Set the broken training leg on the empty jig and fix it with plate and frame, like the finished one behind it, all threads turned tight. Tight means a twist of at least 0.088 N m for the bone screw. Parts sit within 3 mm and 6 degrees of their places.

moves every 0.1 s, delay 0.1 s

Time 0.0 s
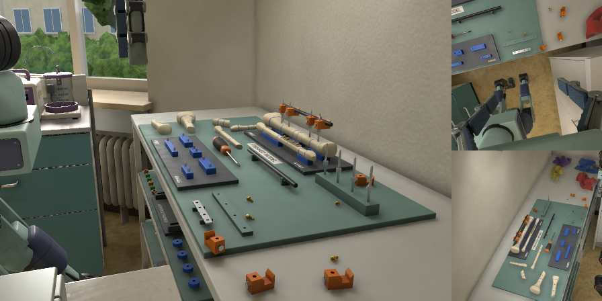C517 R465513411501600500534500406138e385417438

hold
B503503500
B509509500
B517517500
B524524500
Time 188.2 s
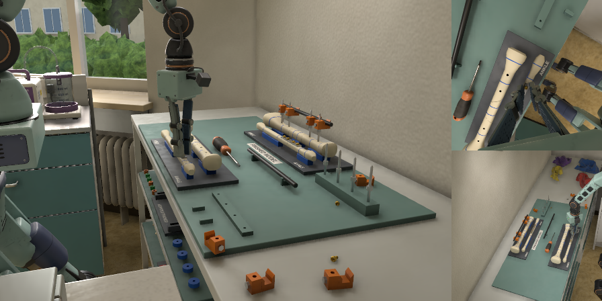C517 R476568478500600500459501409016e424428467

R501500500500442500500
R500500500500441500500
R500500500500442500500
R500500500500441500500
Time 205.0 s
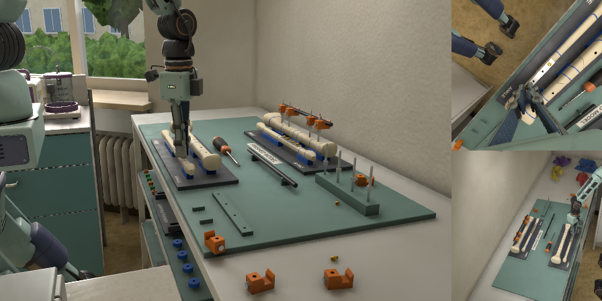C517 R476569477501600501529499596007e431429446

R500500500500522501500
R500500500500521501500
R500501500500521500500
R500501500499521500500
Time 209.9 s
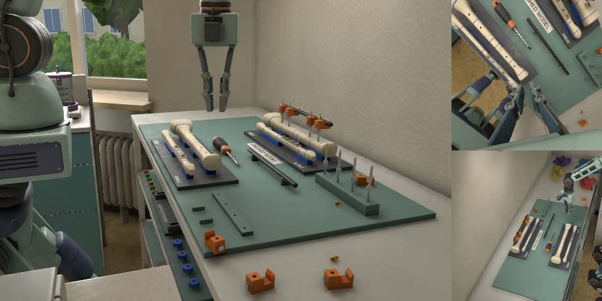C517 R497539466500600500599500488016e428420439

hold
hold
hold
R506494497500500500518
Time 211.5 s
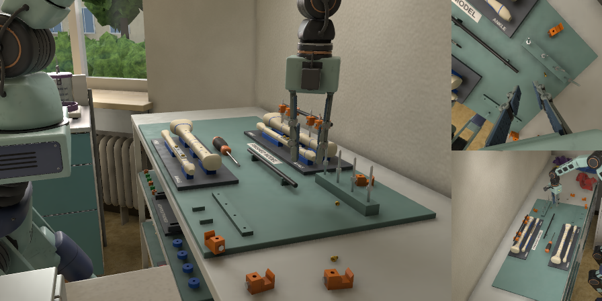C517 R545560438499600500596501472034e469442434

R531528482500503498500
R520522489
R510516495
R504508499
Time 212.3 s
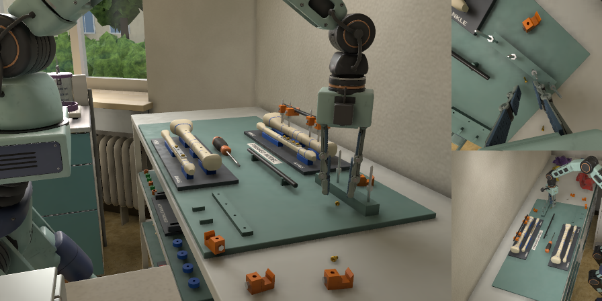C517 R557573431501600501595499468034e481457430

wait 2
R500501500500499500480
R500503500500496500500
R500505499500494500500
R501506499500493500500
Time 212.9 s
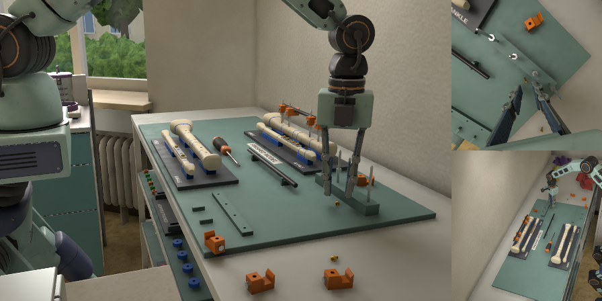C517 R557574431501600501596499472020e481457430

R501506499500493500500
R501506500500494500500
R500505500500496500500
R500504500500498500500
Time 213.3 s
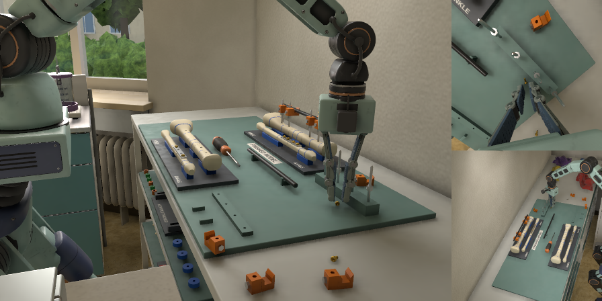C517 R557576431501600501598499481014e483459429

R500504500
R500504500
R500504500
R500504499
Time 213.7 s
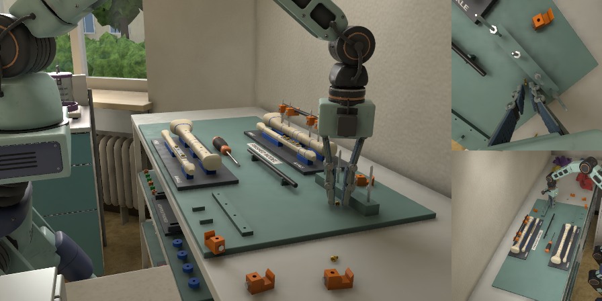C517 R557578431501600501598499483013e483460429

R500504499
R500503500
hold
R500501500
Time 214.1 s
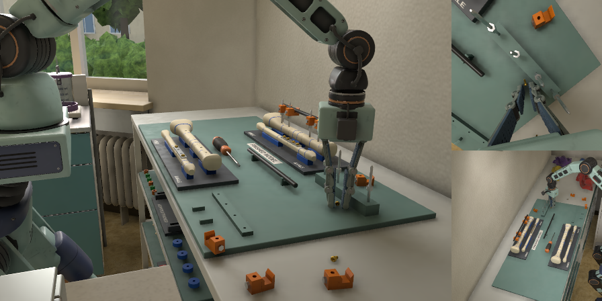C517 R557580431501600501598499483013e484460429

R500502500
hold
R500501500
R500501500
R500502500
R500502500
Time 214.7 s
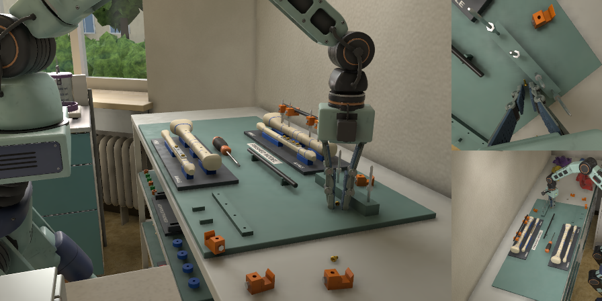C517 R557580431501600501598499483014e484461429

R500500500
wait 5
R500500500500500500495
hold
hold
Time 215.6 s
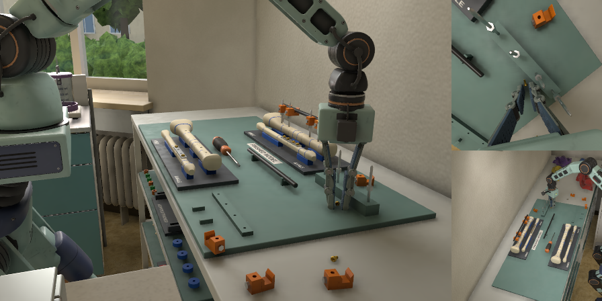C517 R557580431501600501598499483011e484461429

R500500500500500500497
hold
hold
hold
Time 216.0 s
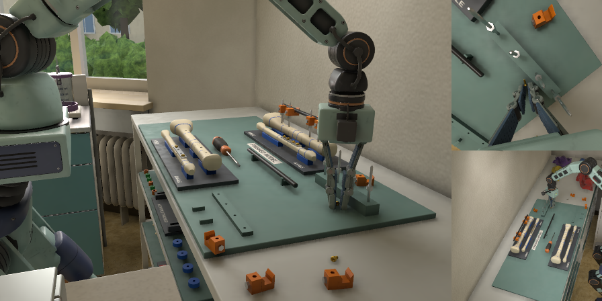C517 R557580431501600501598499483008e484461429

hold
R500491501
R497480502499499499500
R487471509498497497500
R476468517496494495500
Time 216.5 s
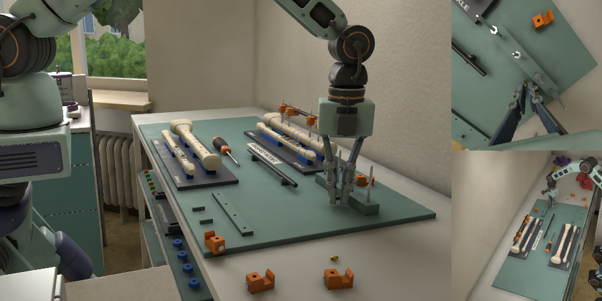C517 R557576431501600500599499483008e482458429

R465473526492490492500
R457481531489487489500
R454487533486485487500
R454491533484484486500e452471541
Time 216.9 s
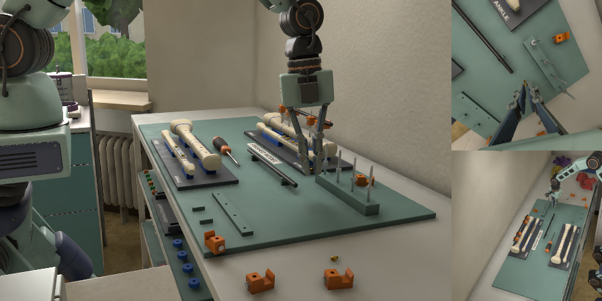C517 R542565441515598490599485498008e465439439

R456494532483484488500e457480538
R459495528482485489500e464489536
R461496527480485489500e468495537
R461495528479485489500
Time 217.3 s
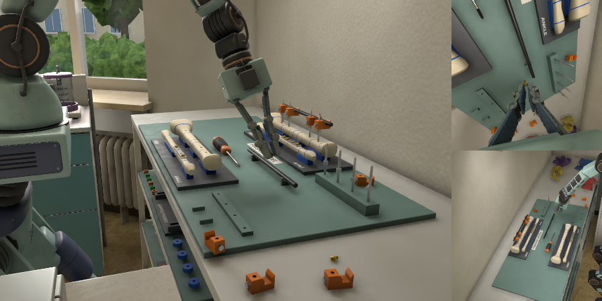C517 R523562454538588473591469527008e446429456

R459494531477485488500
R458492533474486488500
R455492534472486489500
R452493535471488490500
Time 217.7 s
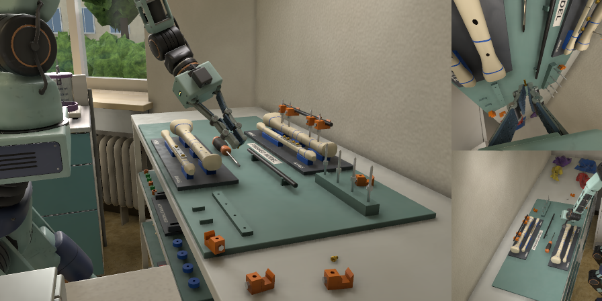C517 R505559467560568458576468557008e434432474

R450494535472490491500
R451497535474493492500
R452501534476495493500
R458511529482498495500
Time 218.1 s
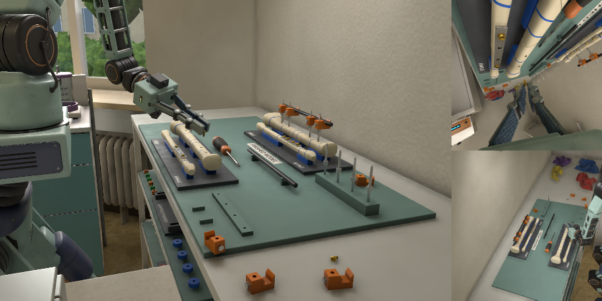C517 R483556482576537447561486578008e422445497

R466519523487499497500
R480521513492500499500
R491518505
R497511501
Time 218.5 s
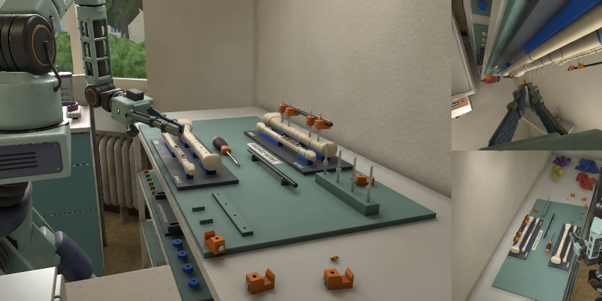C517 R468562492580521444558499582008e414462511

hold
hold
hold
hold
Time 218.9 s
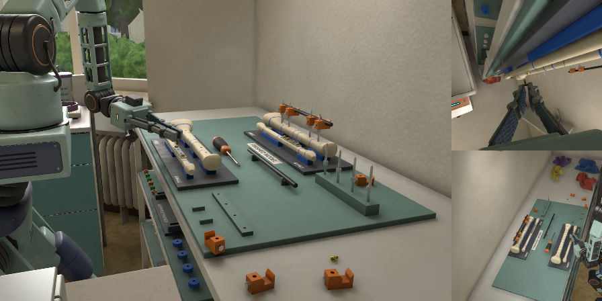C517 R468565493580521443558499581008e414464513

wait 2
R500501500
R501503500
R501504500
R501504499
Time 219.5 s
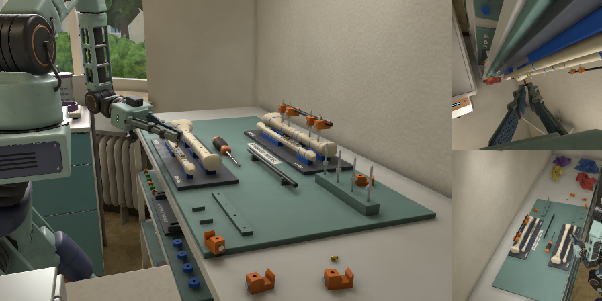C517 R468566492580522443558499581008e414464513

R500504499
R500505500
R501504500
R501503500
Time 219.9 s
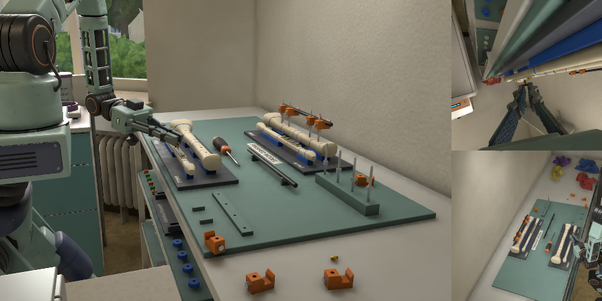C517 R468568492580522443558499581008e414466514

R500502500
R500502500
R500502500
R500502500
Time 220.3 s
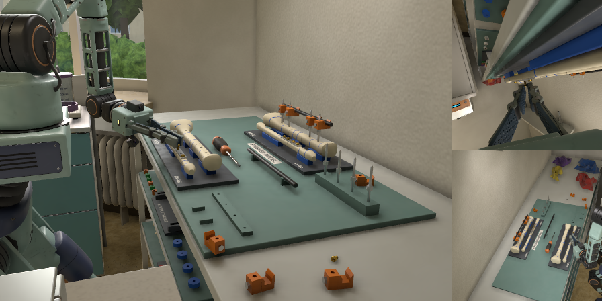C517 R468569492580521443558499581008e415467514

hold
R500501500
R500501500
R500502500
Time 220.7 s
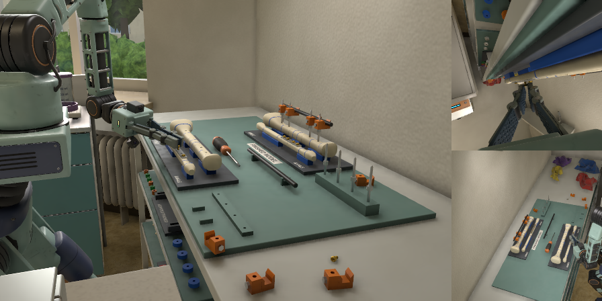C517 R468569492580522443558499581008e415468515

hold
R500500500
hold
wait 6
R501501500
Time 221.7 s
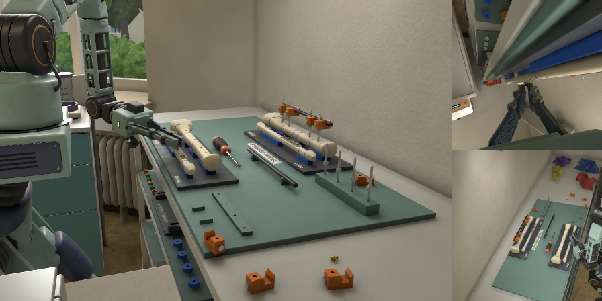C517 R468569492580522443558499581008e415468515

hold
R500501501
hold
R499501501
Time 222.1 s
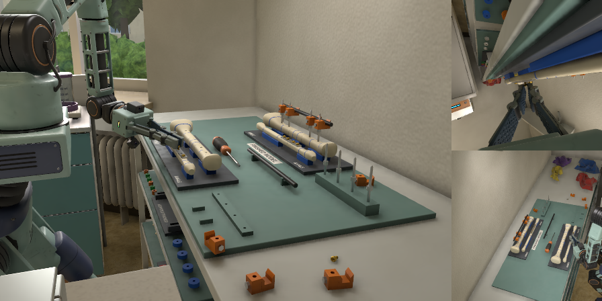C517 R468569492579521443558499581008e415468515

R499501500
hold
R499501499
hold
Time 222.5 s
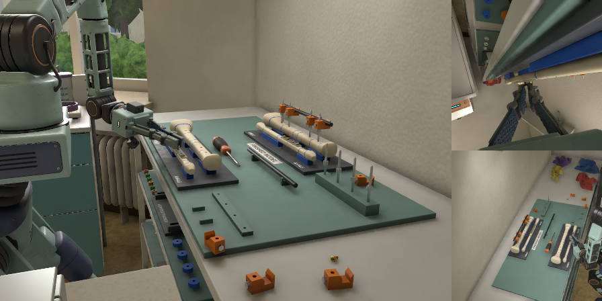C517 R468569492580521443558499581008e415468515

R500501499
hold
R501500499
hold
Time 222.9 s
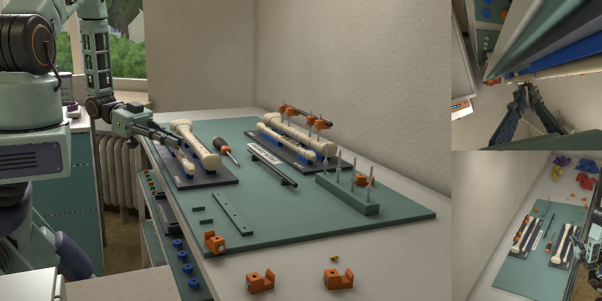C517 R468569492580521443558499581008e414468515

R501501500
hold
R500501500
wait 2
R500500500500500500508
hold
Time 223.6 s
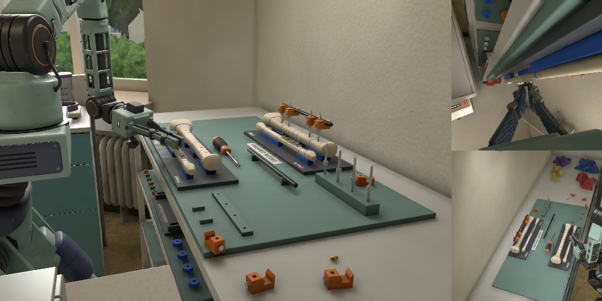C517 R468569492580521443558499581008e415468515

hold
hold
hold
hold
R500490500500500501500
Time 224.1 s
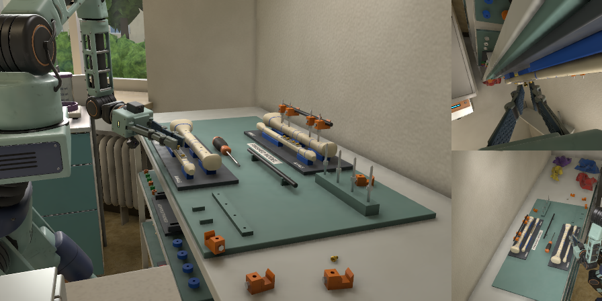C517 R468569492580521443558499581016e415468515

R501480500500499505508
R502478498502496518500
R503481497504494533500
R503487496506490542500
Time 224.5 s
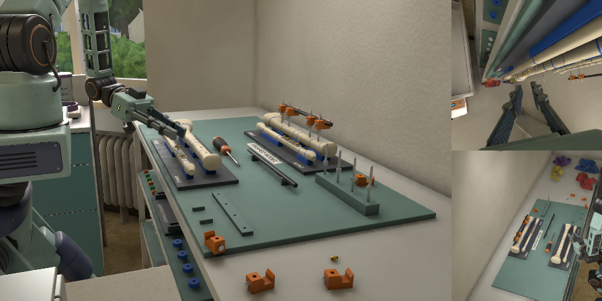C517 R469562492576537447554509584024e417456507

R503494497508486545500
R502499498509485540500
R501500500509485534500
R500500500509485530500
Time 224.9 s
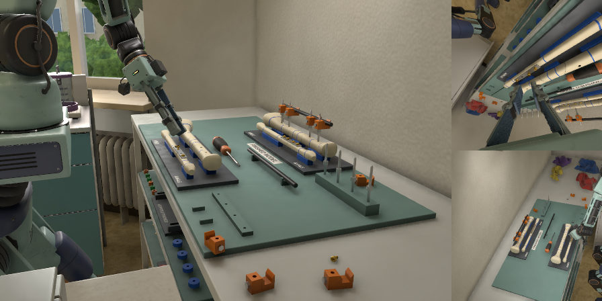C517 R470559491547582467524524594024e427429472

R501501500510485527500
R502502500511485524500
R502503499512485522500
R502505499511487518500
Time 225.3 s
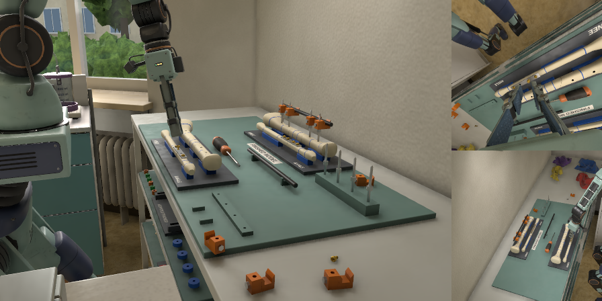C517 R470560491517598488495513599024e429423454

R503510500509490513500
R501510500505493508500
R500505500502497504500
hold
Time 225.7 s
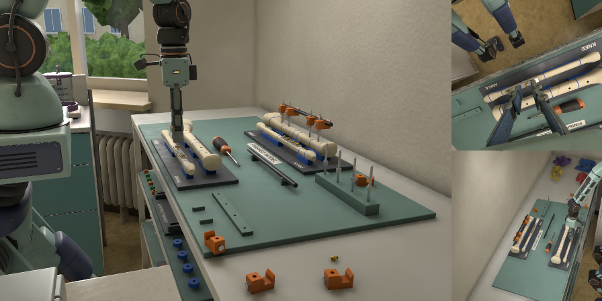C517 R471563491501600500481500598024e436424448

hold
hold
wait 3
R500506500500500500492
R500511499
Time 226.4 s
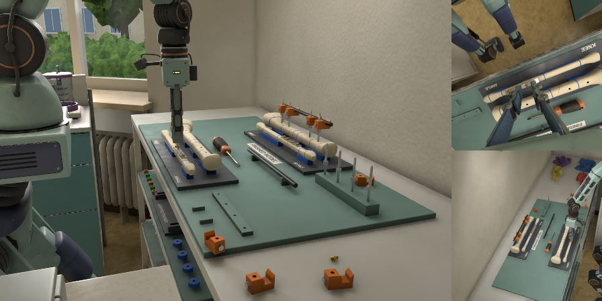C517 R471563491500600500481500598024e437424448

R500511499
R500508500
R500505500
R500502500500500499492
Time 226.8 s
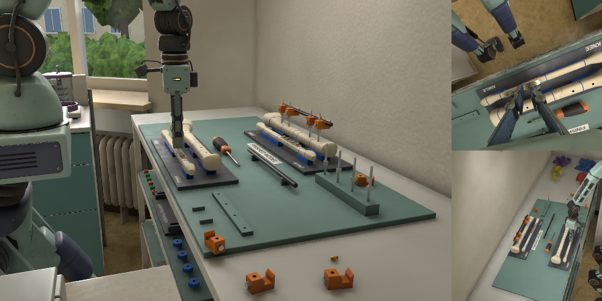C517 R471567491500600500481500598016e440426450

hold
hold
hold
R500500500500504500500
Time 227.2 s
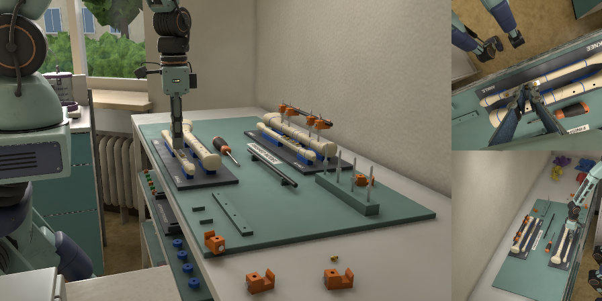C517 R471568491501600500481500598008e440426450

R500500500500524500500
R500500500501547500500
R500500500501557500500
R500500499500558501500
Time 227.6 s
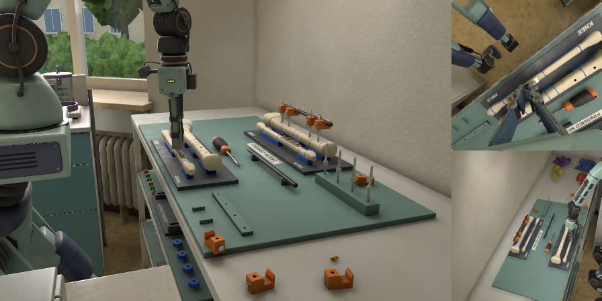C517 R471568491501600501518499598008e439425452

R500500500500558501500
R500500500500560500500
R500500500500559500500
R500500500500558500500
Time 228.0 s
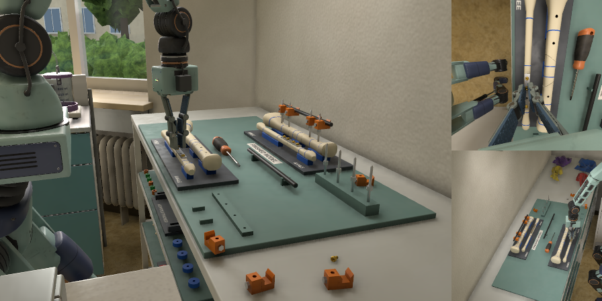C517 R471568491500600501588499548008e436425455

R500500500500558500500
R500500500500560500500e490500512
R500500500500559500500
R500500500500558500500
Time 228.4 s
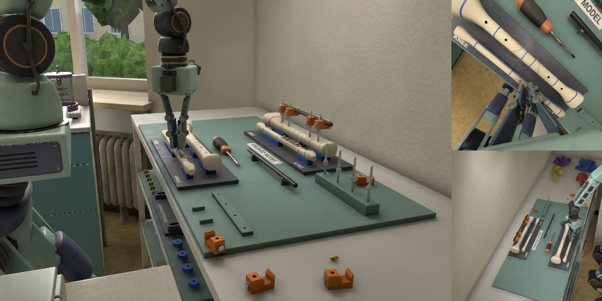C517 R471568491501600501592500462008e432425459

R500500499500559500500
R500500500500558500500
R500500500500559500500
R500500500500559500500
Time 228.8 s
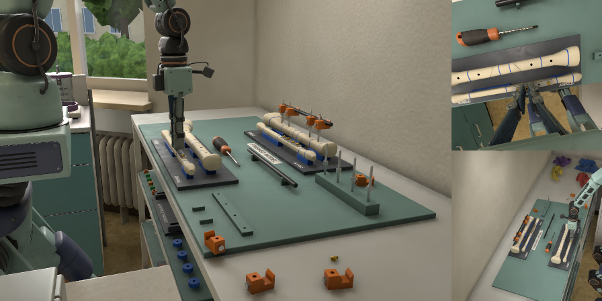C517 R471568491501600501528500404008e429426464

R500500499500558500500
R500500499501558500500
R500500499501558500500
R500500500500559500500e488504515
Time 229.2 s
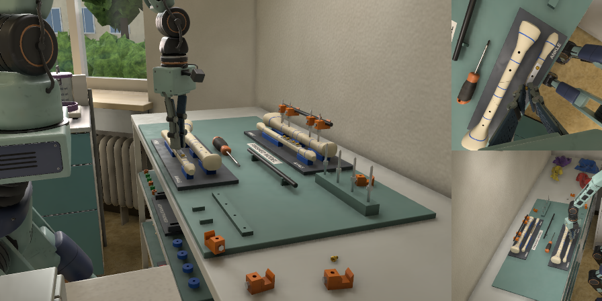C517 R471568491501600501443501418008e425426468

R500500500499559500500
R500500500500558500500
R500500499500559500500
R500500499500559500500
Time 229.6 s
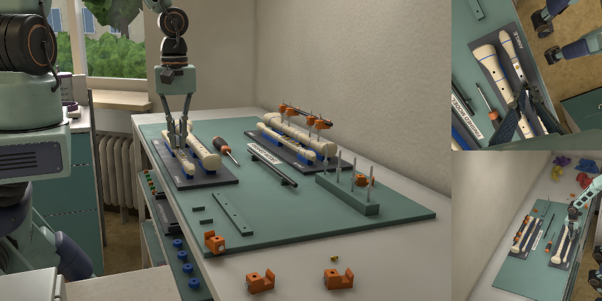C517 R471568491501600501400501493008e420428474

R500500500500559500500
R500500500500554500500
R500500500499534500500
R500500500499512500500
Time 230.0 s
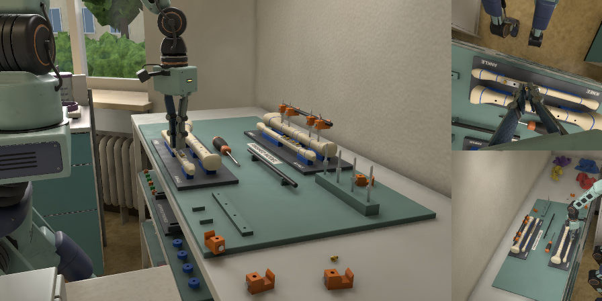C517 R471568491500600501430499572008e415431481

hold
hold
R500500499500499500508
hold
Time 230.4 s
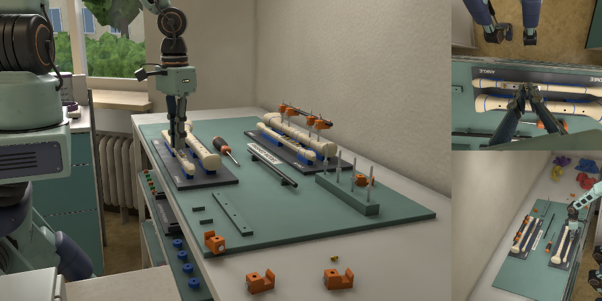C517 R471568491500600501438500579008e414432482

hold
hold
R500500501500496500500
R500500500500476500500
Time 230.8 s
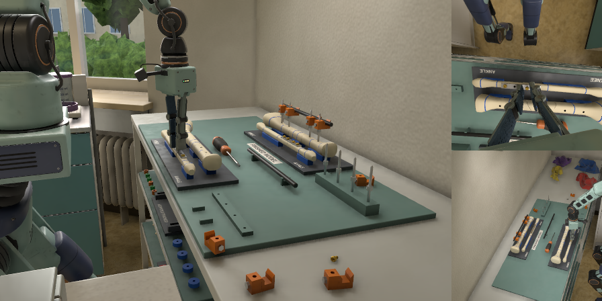C517 R471568491500600501438500578016e414432482

R500500500500453500500
R499501499500442500500
R500501500500442500500
R500500500500441500500
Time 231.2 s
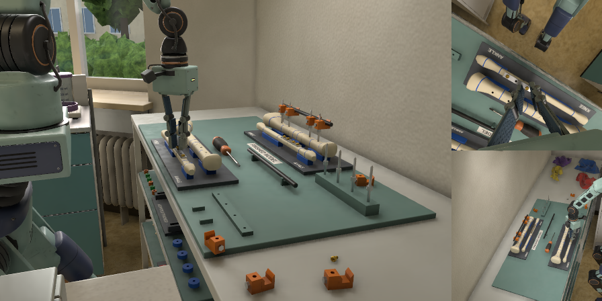C517 R471568490500600501405500531016e418429476

R500499500500442500500
R500499500500441500500
R500500501500441500500e508497490
R500500500500442500500
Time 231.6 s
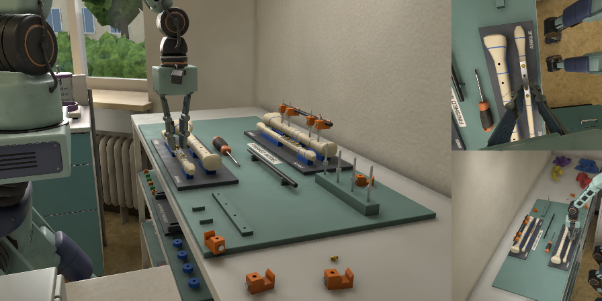C517 R471568491501600501416501445016e424427470

R500500500500441500500
R501499500500441500500
R500500500500442500500
R497500500499441500500
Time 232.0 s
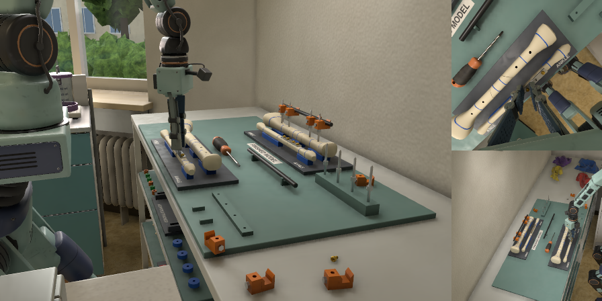C517 R472568491501600501490501400016e427426465

R499500500499441500500
R500500500500441500500
R501500500500441500500
R500500499500441500500
